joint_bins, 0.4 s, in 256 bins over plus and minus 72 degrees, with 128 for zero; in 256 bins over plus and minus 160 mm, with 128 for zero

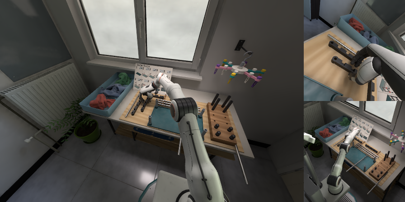R joints -25 57 50 19 72 -101, 694 448 62, 1 1 -100, -1 100 1, 34, tips 21 39 176, 34 94 178, 9 94 178, -14 57 94, -30 56 85. Torso joints 458. Base. Camera 22 183 731, 70 21 -68, 29 -96 0

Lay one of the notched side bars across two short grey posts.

130 133 124 137 127 122 34 128 136 125 127 123 126 128 125 126 128 128 126 128 128 126 128 128 128 128
